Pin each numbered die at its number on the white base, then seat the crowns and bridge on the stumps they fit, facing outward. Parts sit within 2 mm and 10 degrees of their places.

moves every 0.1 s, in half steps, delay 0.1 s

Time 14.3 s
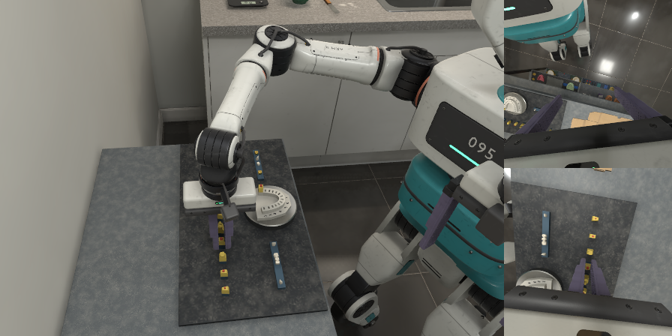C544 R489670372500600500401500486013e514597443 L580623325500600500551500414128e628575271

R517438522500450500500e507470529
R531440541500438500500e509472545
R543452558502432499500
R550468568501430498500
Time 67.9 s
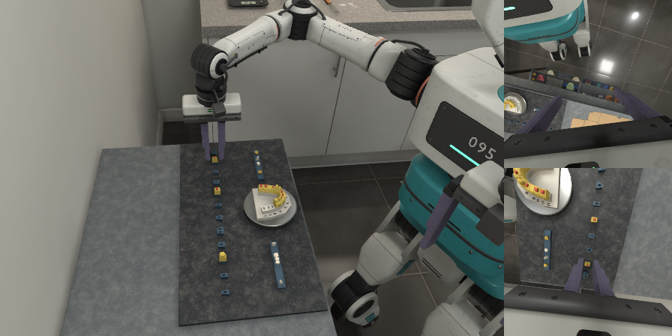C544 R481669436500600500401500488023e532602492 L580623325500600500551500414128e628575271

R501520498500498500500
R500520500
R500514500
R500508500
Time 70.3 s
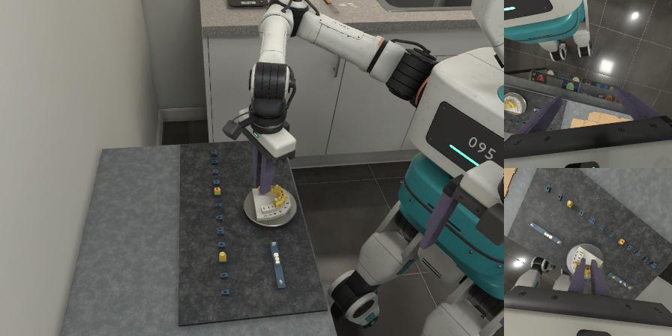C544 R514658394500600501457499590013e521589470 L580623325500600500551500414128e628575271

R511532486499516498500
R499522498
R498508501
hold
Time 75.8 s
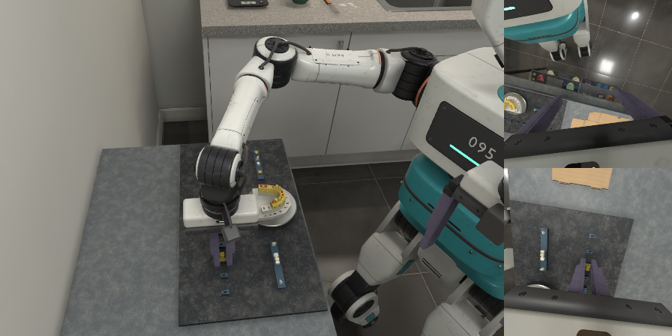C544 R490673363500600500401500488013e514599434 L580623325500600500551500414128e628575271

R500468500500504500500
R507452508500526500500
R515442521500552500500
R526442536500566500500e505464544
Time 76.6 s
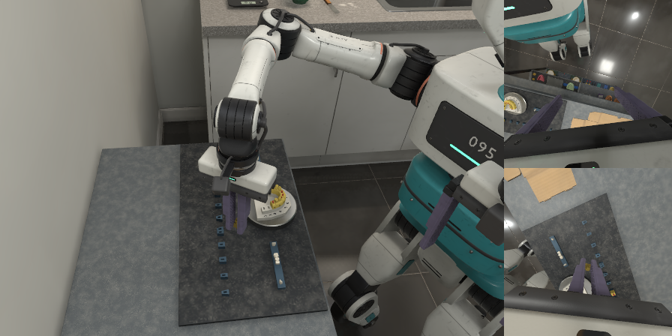C544 R499656375499600499415500552013e516589451 L580623325500600500551500414128e628575271

R547498567501572498500
R546508563501572498500
R542516556501566498500
R526528536502544499500e511504536
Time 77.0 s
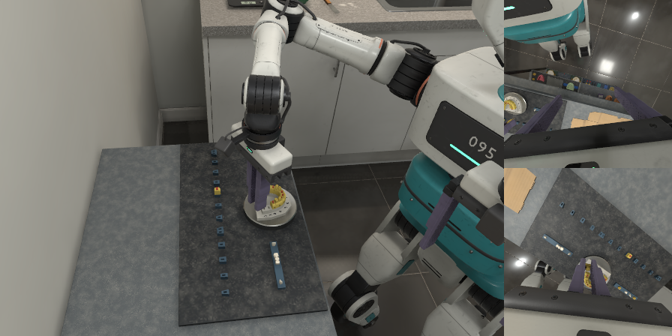C544 R510656390500600499454500589013e519590466 L580623325500600500551500414128e628575271

R511534515502522499500
R503522503500510500500
R500508500
R498500501500500500500
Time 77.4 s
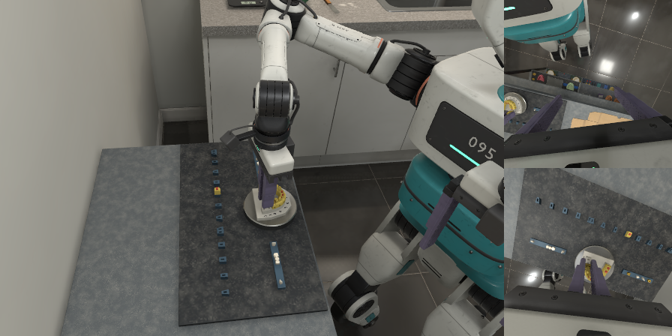C544 R512661393500600500470500595013e520590468 L580623325500600500551500414128e628575271

hold
R500502500
R502504499
R502506499498500501500
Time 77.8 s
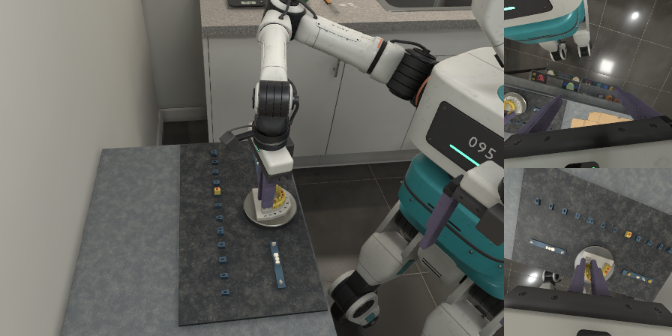C544 R512661393500600500469500595013e520591468 L580623325500600500551500414128e628575271

R502508499
R501508502
R501508502
R500508500
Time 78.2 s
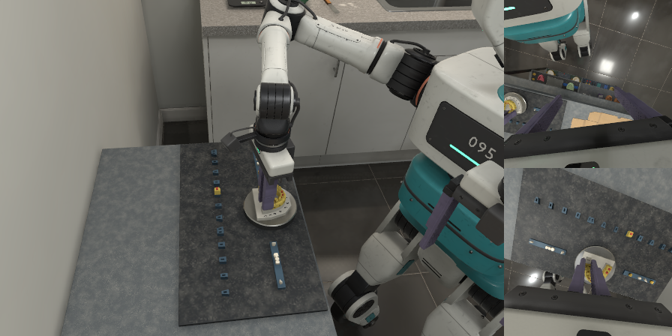C544 R512663393500600499469501595013e520591468 L580623325500600500551500414128e628575271

hold
hold
hold
R500504500
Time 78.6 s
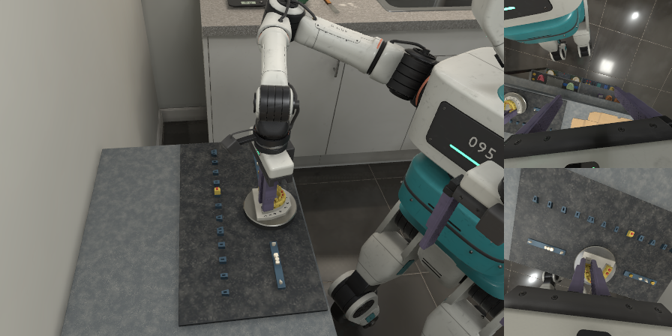C544 R512664393500600499469501595013e520592468 L580623325500600500551500414128e628575271

R500510500
R500510500
R498508501500500500510
R498504501500500500506
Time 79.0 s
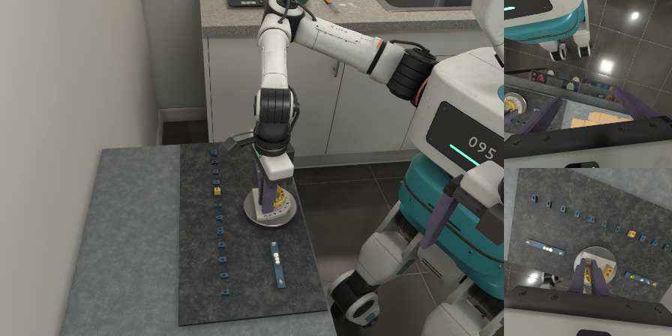C544 R513666393500600499469501595013e520592468 L580623325500600500551500414128e628575271

hold
hold
R500498500
R502484499
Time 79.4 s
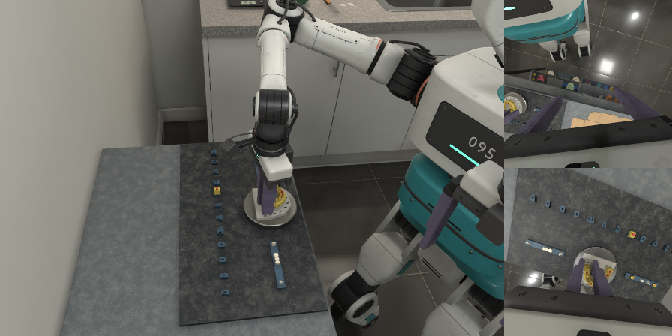C544 R512666393500600499469501595019e520592468 L580623325500600500551500414128e628575271

R498470501500496500504
R483464507500478500500
R470468517500458500500
R456480526500442500500
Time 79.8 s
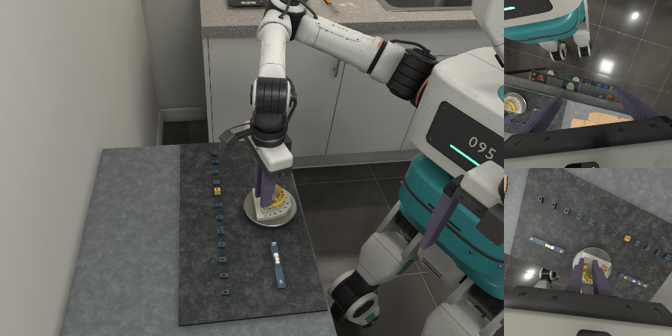C544 R509659395500600499454501589023e520591470 L580623325500600500551500414128e628575271

R445494531500434500500
R441502532500430500500e503508511
R443504532501428502500e503506510
R443508532501426502500e502508508
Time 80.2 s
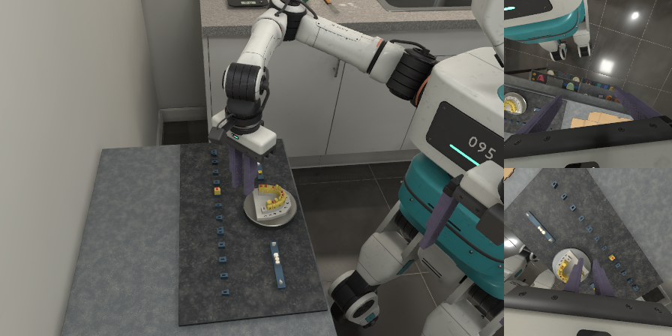C544 R496658402500600499416501554023e521593473 L580623325500600500551500414128e628575271

R445516531502426501500
R452528527500430500500
R461538522500434500500
R475538514501448502500
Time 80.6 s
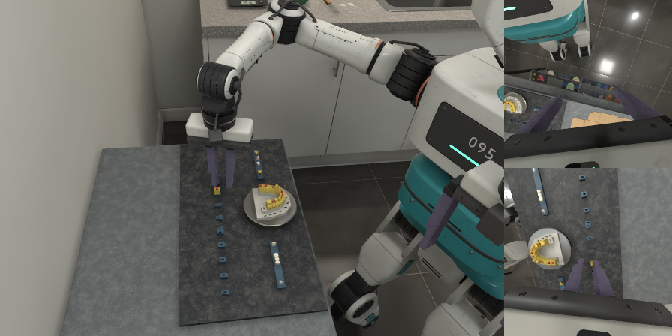C544 R486664408501600500400501504023e521597474 L580623325500600500551500414128e628575271

R489532505501466502500
R496518501501484502500
hold
hold
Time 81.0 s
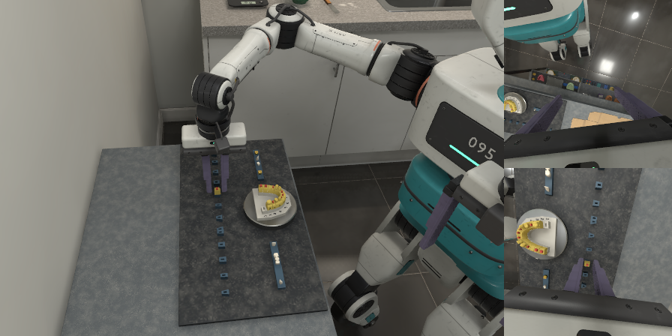C544 R484668409500600500401500488023e521599474 L580623325500600500551500414128e628575271

R502510499500500500500
R502522499
R502522499
R500514500
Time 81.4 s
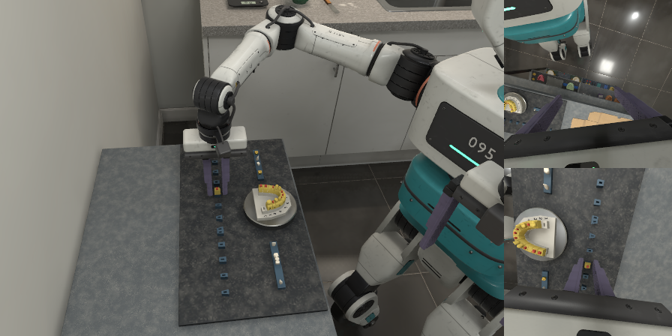C544 R485672409500600500401500488023e521600474 L580623325500600500551500414128e628575271

R500508500
R500504500500500500484
hold
hold
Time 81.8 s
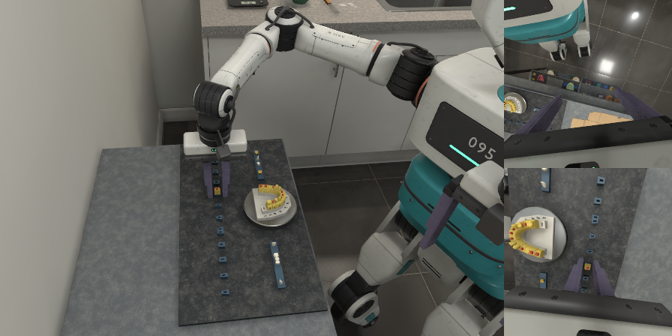C544 R485673409500600500401500488014e521600474 L580623325500600500551500414128e628575271

R500500500
R500498500
R500486500
R500472500500504500500
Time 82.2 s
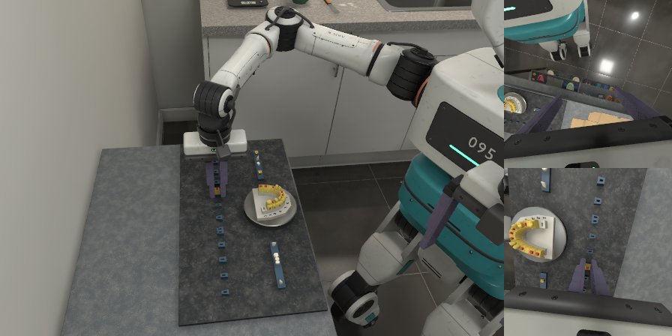C544 R485671409500600500401500488013e521600474 L580623325500600500551500414128e628575271

R504462499500520500500
R508456493500540500500e501480496
R521454485500556500500e500476494
R530456481500564500500e500478492
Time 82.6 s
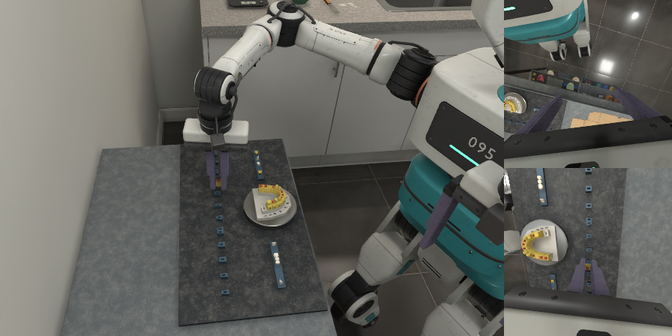C544 R487663407500600500401500515013e521596474 L580623325500600500551500414128e628575271

R537464476499564498500e499482490
R542472473499564498500e499484490
R545480470500566500500e498482488
R547486469500566500500
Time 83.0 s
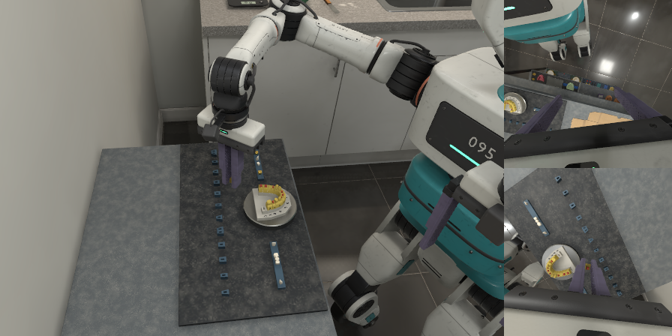C544 R497656400500600500424500565013e521592472 L580623325500600500551500414128e628575271

R549492468499566498500
R547500469500566500500
R543510470500564500500
R538520474500558500500
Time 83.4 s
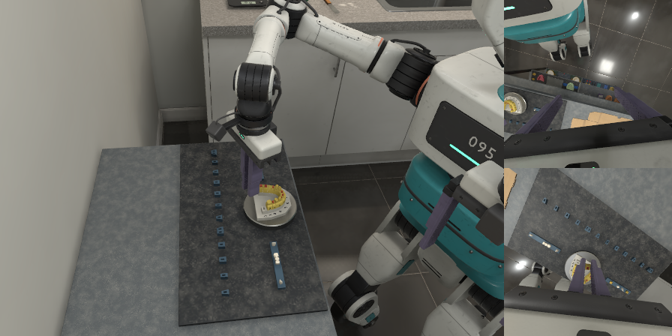C544 R506656395500600500459500591013e520590468 L580623325500600500551500414128e628575271

R523528485499540498500
R509530495499522498500
R502518499
R500506500
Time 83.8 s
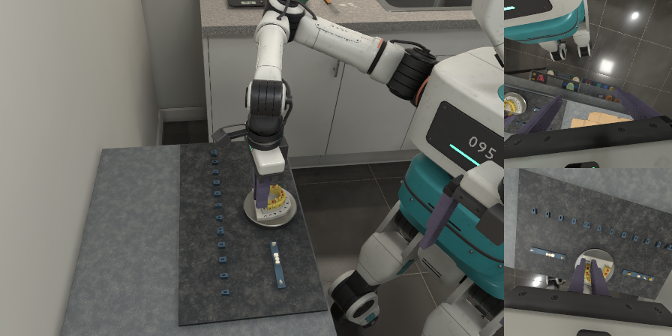C544 R509661393501600500478500598013e519591467 L580623325500600500551500414128e628575271

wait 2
R500502500
R502506499
R502508501501500502500
R502508501
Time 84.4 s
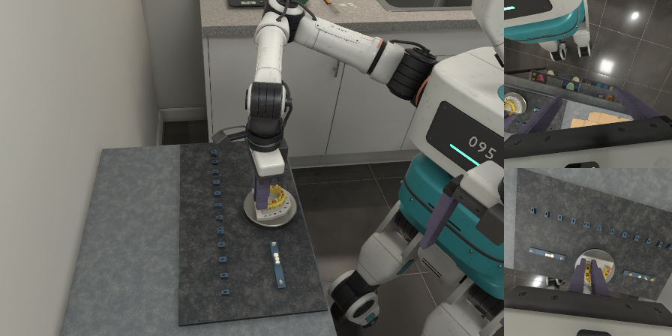C544 R510662393500600500478500597013e519591467 L580623325500600500551500414128e628575271

R502508499e501494498
R500506500
hold
R500502500
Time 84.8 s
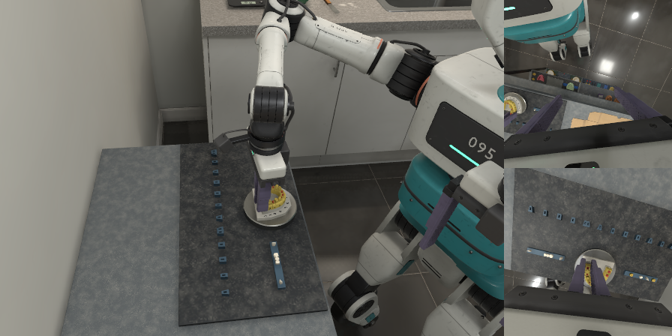C544 R510664393500600500478500597013e519591467 L580623325500600500551500414128e628575271

hold
hold
R500504500
R500510500
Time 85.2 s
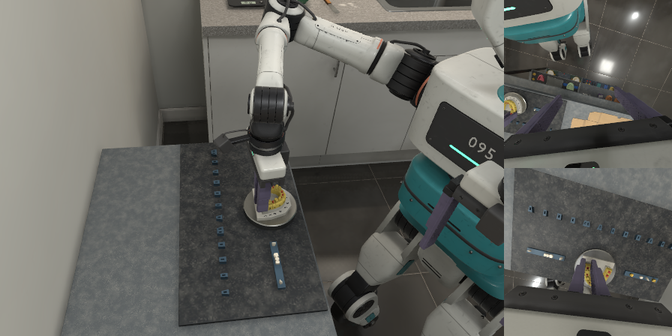C544 R510664393500600500478500597013e519591467 L580623325500600500551500414128e628575271

R500512500
R500508500500500500510
R500504500500500500506
hold
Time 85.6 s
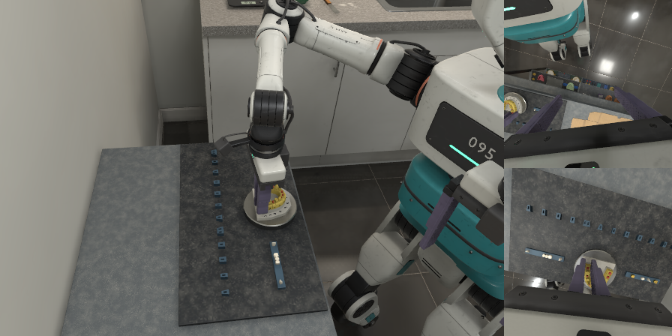C544 R510666393500600500478500597013e519592467 L580623325500600500551500414128e628575271

hold
R500498500
R500484500
R499472504499500498500
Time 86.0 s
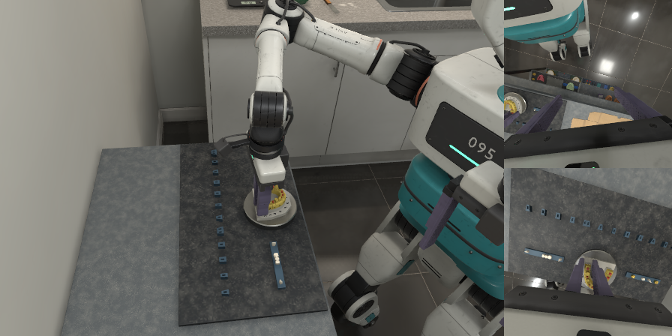C544 R510666393500600500478499597019e519591467 L580623325500600500551500414128e628575271

R501462525501502489500
R504460549501506477500
R506474575503506468497
R507492594505508461500
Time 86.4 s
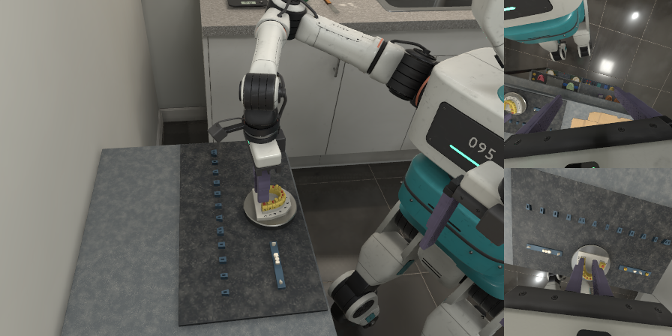C544 R510658400511599501480502598019e522592474 L580623325500600500551500414128e628575271

R507506600508508458500
R507516598509506460500
R506536584509506462500
R504552568508506464500
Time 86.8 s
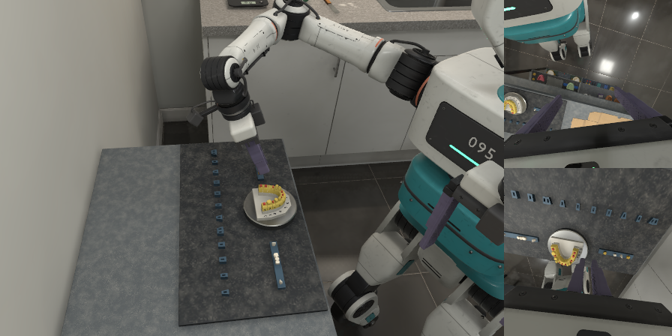C544 R512660421541591503487502599016e525599482 L580623325500600500551500414128e628575271

R502550541506504473500
R501540518506502484500e492508488
R501522504
hold
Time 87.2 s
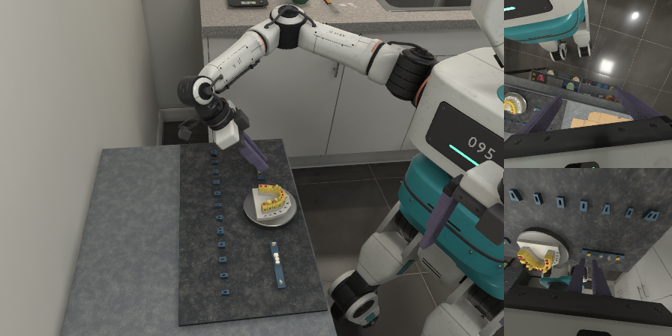C544 R512669429557582506490500599016e524602480 L580623325500600500551500414128e628575271

R498502501
hold
R499500498500502500500
R499506498
R499510498500504500500
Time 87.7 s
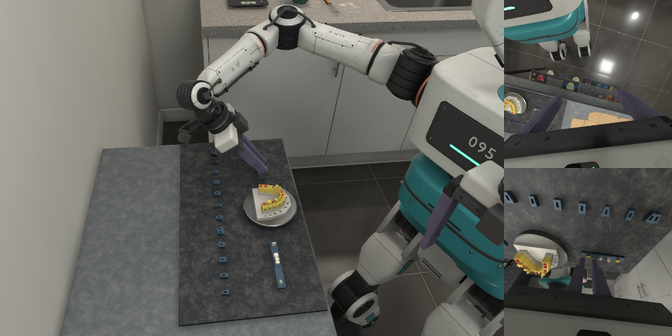C544 R512670429557582505490500600016e524602480 L580623325500600500551500414128e628575271

R499510498
R500508500
hold
R500502500
